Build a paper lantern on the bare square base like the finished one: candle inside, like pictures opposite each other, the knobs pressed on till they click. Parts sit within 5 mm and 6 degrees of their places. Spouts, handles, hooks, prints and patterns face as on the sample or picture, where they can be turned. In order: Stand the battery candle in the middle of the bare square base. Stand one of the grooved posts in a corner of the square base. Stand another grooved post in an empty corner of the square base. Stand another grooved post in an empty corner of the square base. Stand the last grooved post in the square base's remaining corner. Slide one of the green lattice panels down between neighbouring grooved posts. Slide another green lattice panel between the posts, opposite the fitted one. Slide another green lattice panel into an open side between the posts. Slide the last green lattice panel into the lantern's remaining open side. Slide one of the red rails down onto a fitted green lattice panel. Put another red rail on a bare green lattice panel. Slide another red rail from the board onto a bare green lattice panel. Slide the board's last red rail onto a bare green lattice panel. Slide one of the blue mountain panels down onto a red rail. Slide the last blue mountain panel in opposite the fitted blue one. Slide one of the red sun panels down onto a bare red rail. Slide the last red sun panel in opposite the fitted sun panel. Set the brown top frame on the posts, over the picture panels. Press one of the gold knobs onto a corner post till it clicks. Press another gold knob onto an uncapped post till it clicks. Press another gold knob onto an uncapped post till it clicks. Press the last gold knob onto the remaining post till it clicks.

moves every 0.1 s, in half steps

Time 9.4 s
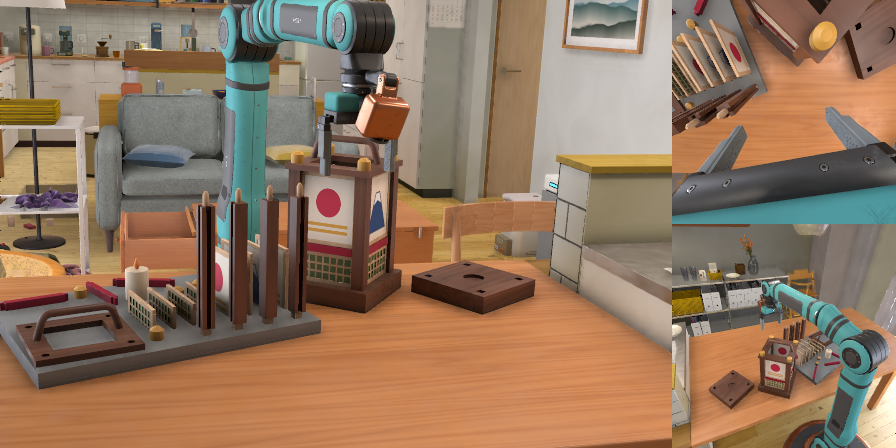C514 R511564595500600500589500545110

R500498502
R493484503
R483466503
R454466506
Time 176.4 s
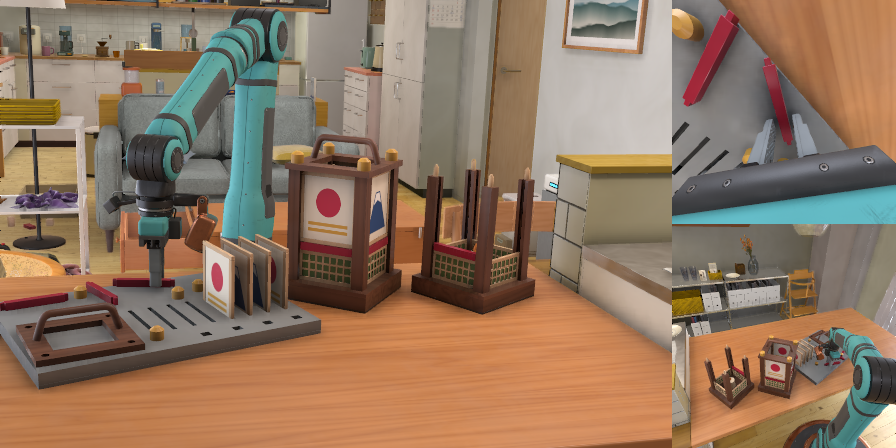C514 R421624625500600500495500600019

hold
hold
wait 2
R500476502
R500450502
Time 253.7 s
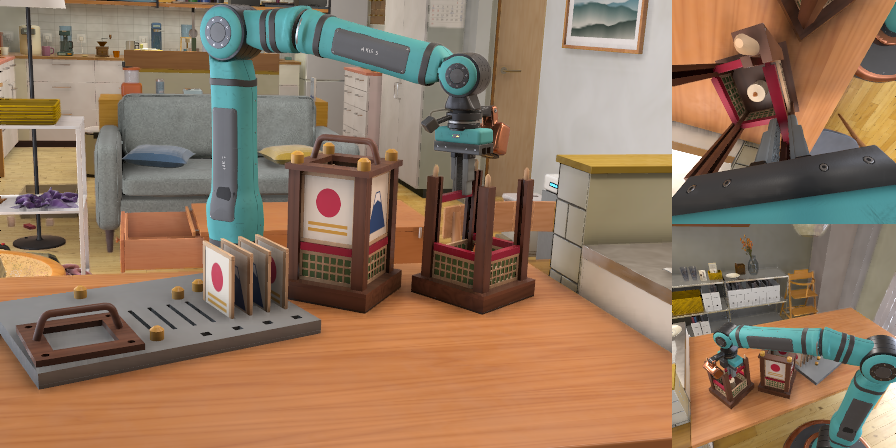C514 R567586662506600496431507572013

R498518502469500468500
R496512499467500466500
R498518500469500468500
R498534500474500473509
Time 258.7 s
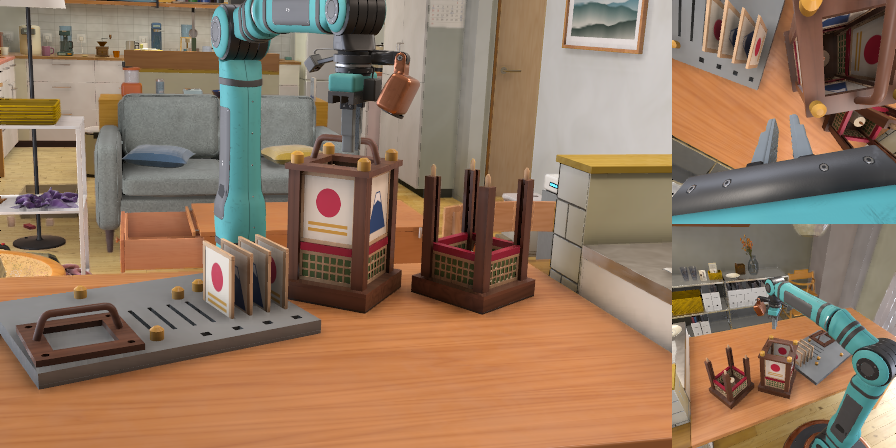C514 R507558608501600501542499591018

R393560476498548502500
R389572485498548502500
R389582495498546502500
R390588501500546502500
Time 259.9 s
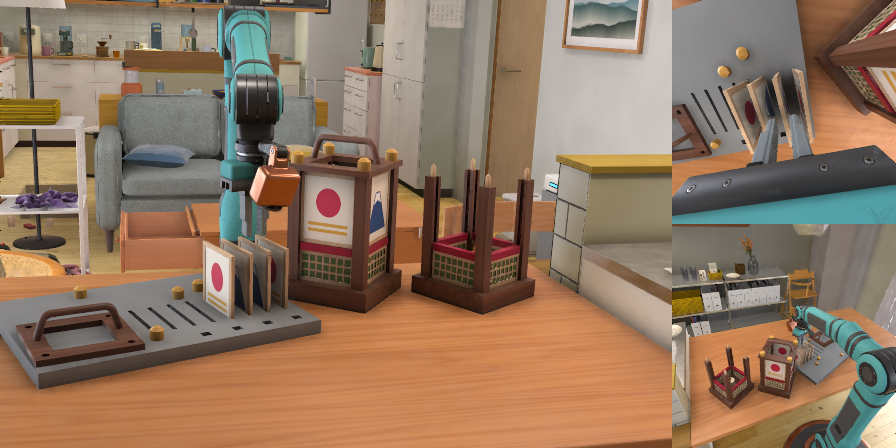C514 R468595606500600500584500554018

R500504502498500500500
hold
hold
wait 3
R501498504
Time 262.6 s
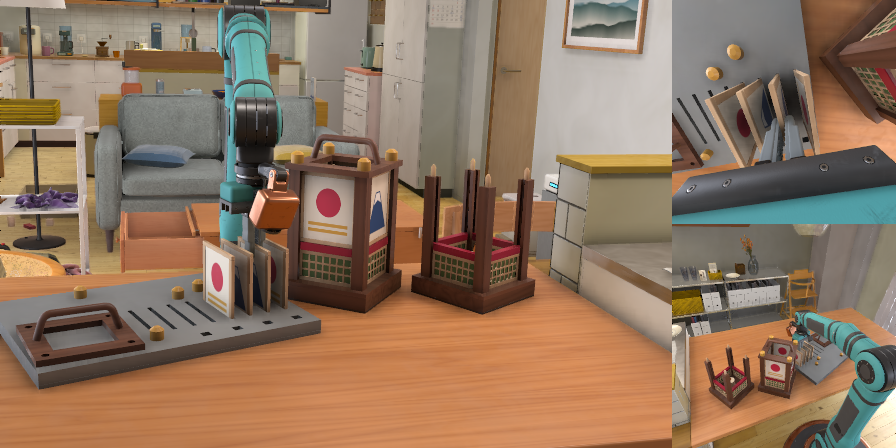C514 R468604606500600501584500554006

R500498502500500500497
hold
hold
R500498502500500500504
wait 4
R500474502
R500446502
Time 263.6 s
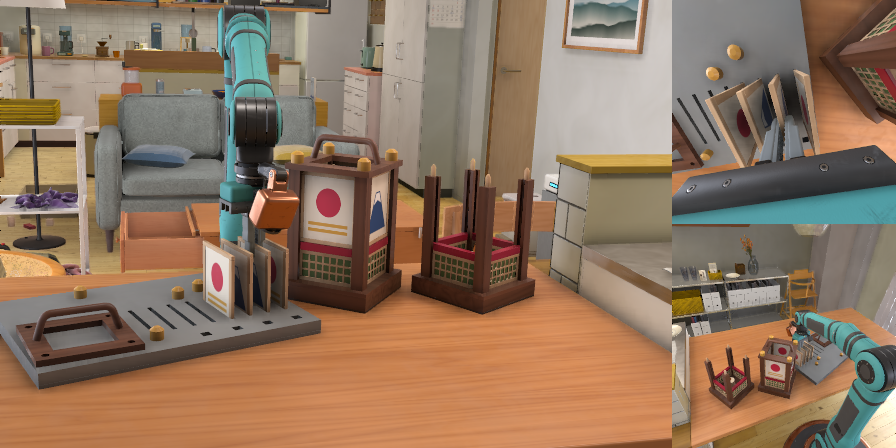C514 R468604606500600501584500554005

R500408502
R500384502
R500366502
R500358502
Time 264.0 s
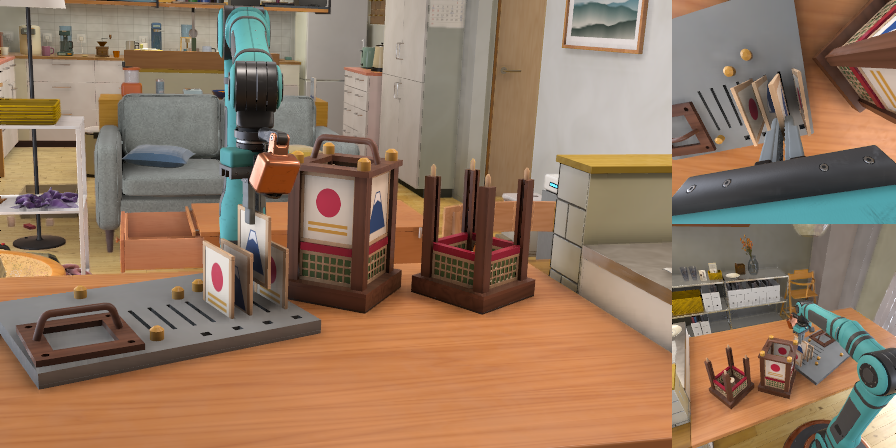C514 R468587606500600501584500554005

R502354502
R504354503500502500500
R508354501500504500500
R512354500500506500500
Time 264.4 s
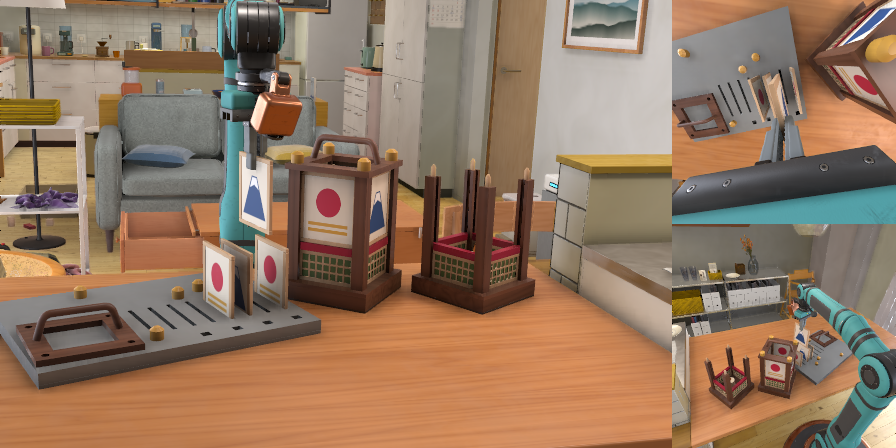C514 R468562606500600500585500553005

R523356498500508500500
R535360496500510500500
R556370491500518500500
R577386487500524500500
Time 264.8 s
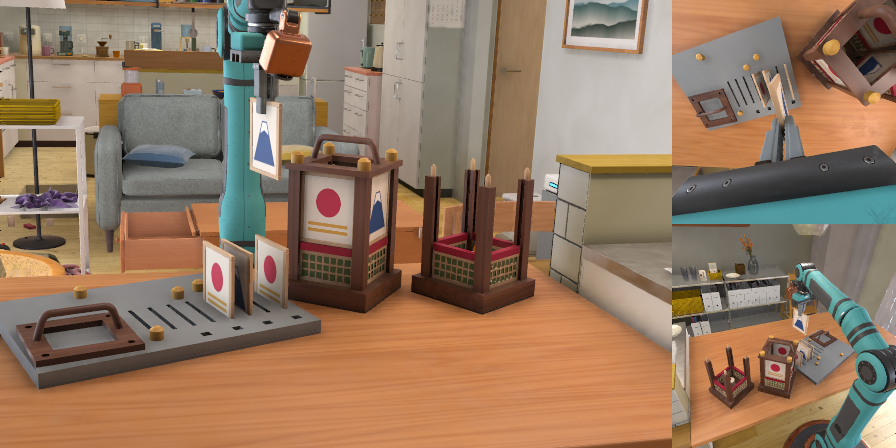C514 R473539605500600500588500548005

R602416483500534500500
R623450482500540498500
R636478491500546498500
R640496502500548498500
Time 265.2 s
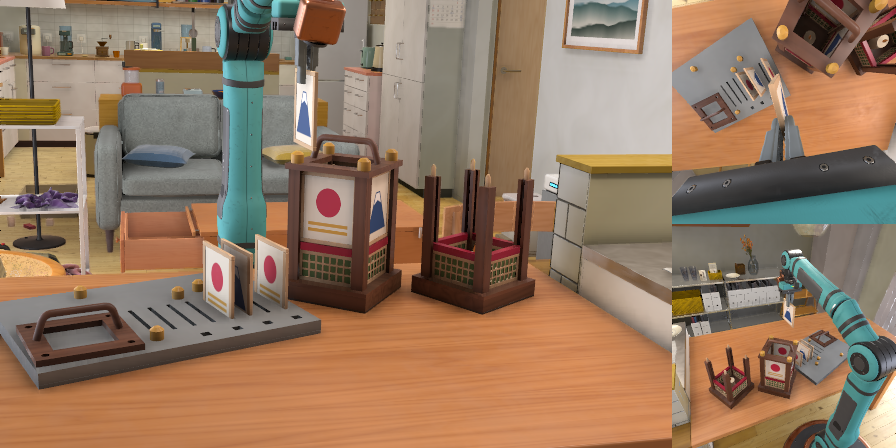C514 R492528602500600500596500528005

R636504523500550500500
R629508540500550500500
R621506565500550498500
R612506582498550498500
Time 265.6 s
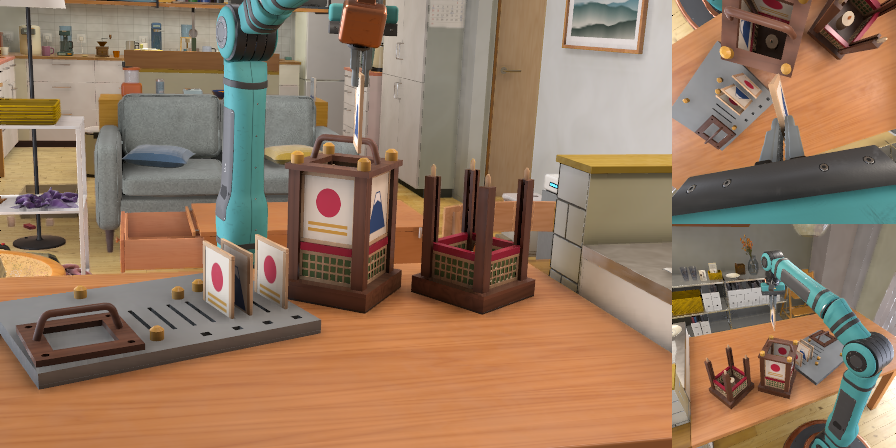C514 R514529607499600500600501500005

R605506599498548498500
R598506606500548498500
R595506612500548498500
R593508611502548498500
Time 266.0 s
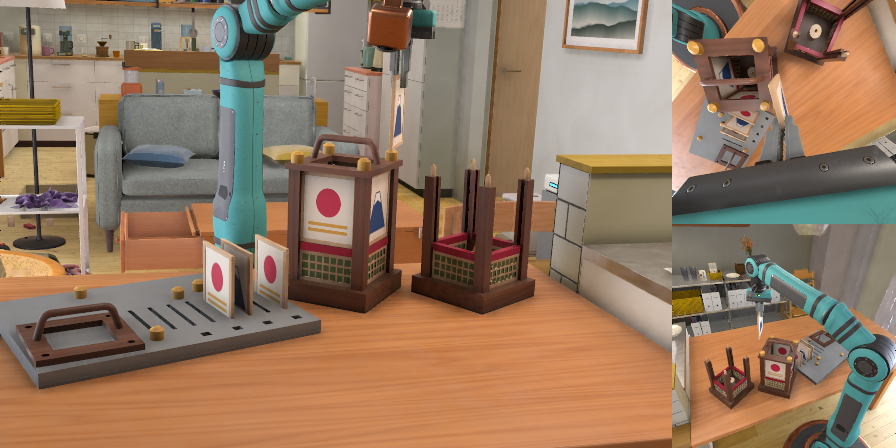C514 R531530623500600499596500472005

R594508614502546498500
R592506613500546498500
R592506613500546498500
R590508613500546498500
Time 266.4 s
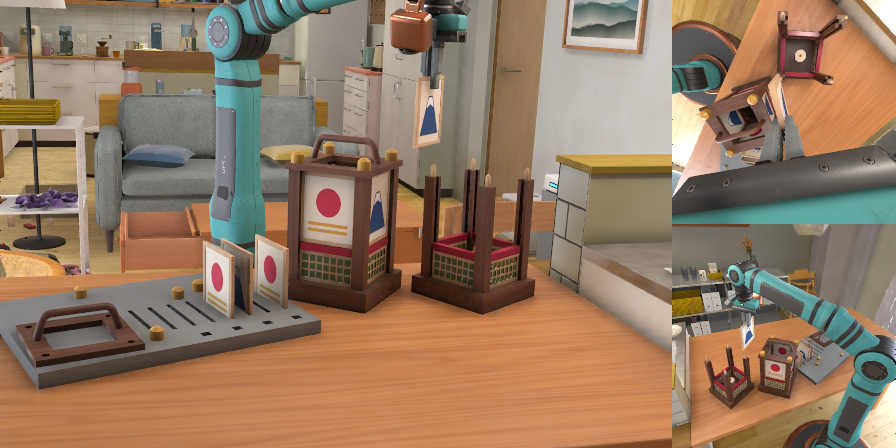C514 R547532642500600499585499447005

R582518603502542498500
R570530589502536498500
R548540561502526498500
R528544535
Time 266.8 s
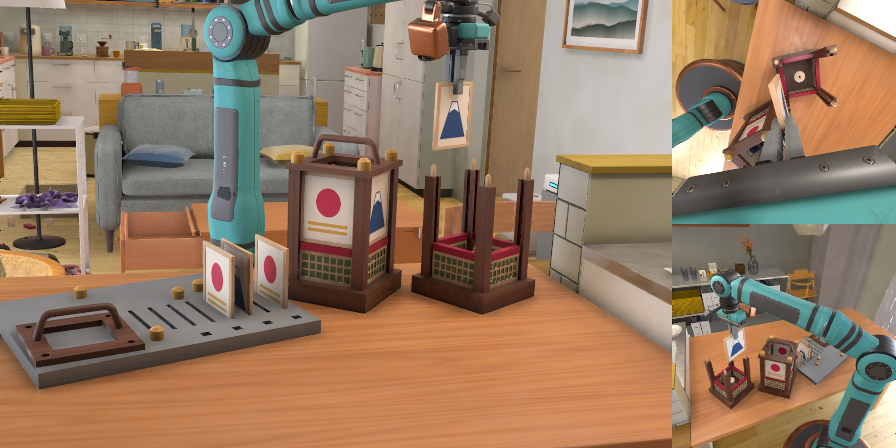C514 R559536657500600499571499430005

R509534516
R501518506500502500500
hold
hold
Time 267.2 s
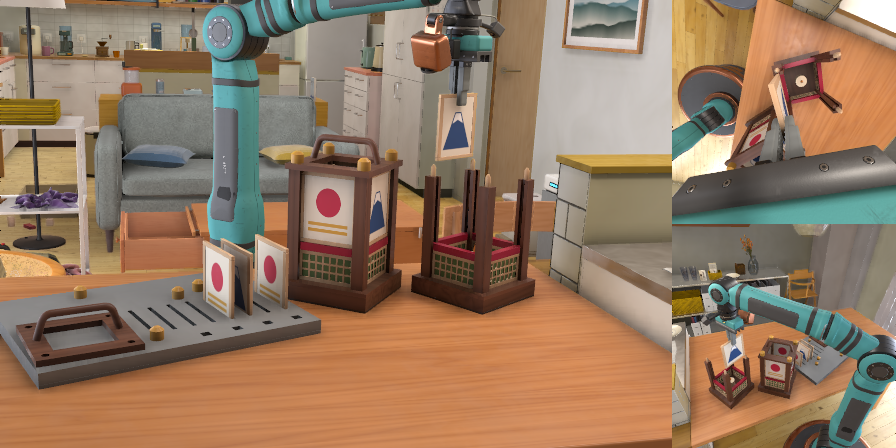C514 R561540659501600500569499428005

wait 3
R496496499
hold
hold
R496498501
hold
hold
R498500502
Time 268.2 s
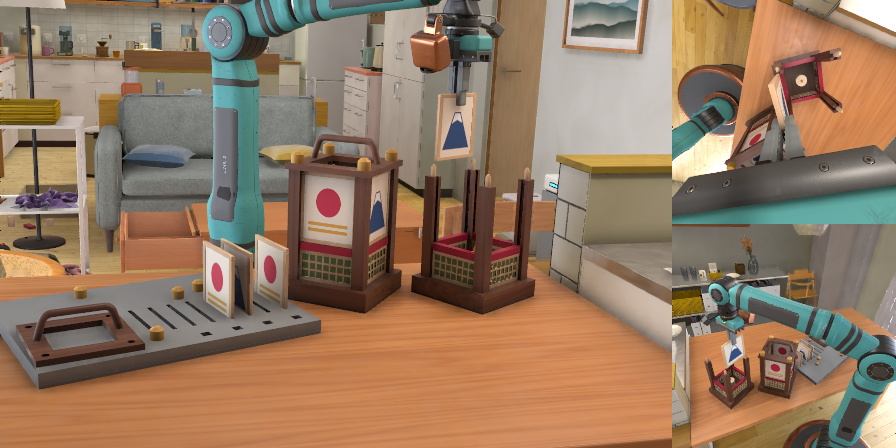C514 R561540659500600500570499428005

R500504502502500498500
R500508502
R498510502
R498512502500498500500
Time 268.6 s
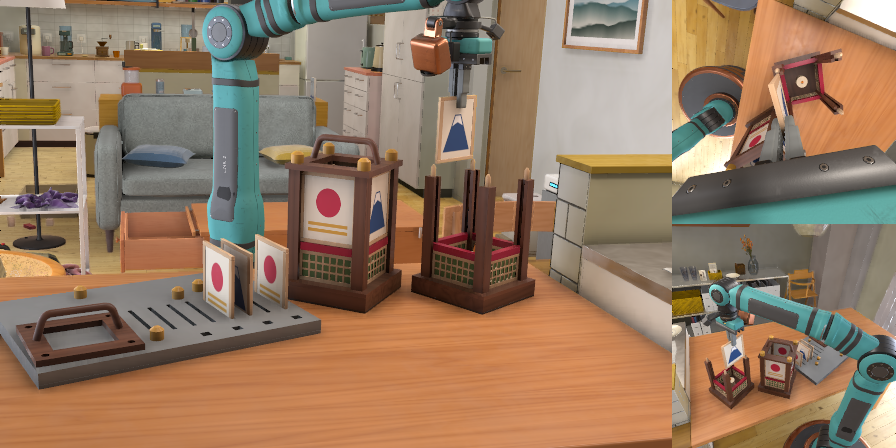C514 R561542659501600501570500428005

R498512502
R498512500
R498512500
R498512500
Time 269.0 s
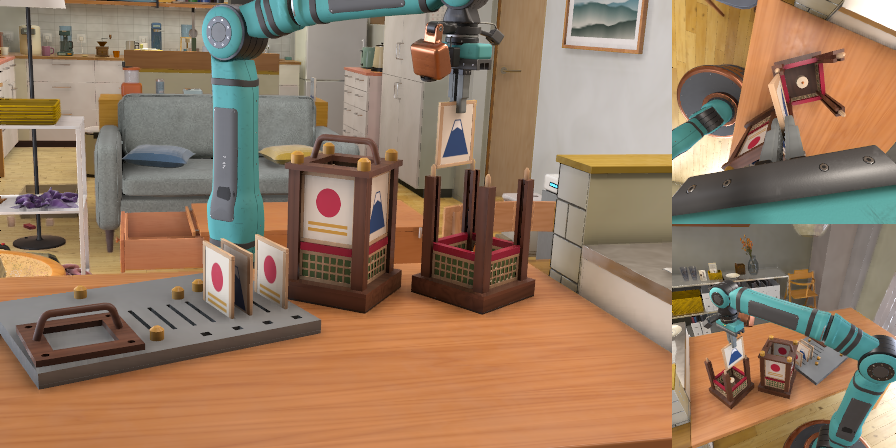C514 R561544659501600501570500429005

R498512502
R498512502
R498512502
R498512502
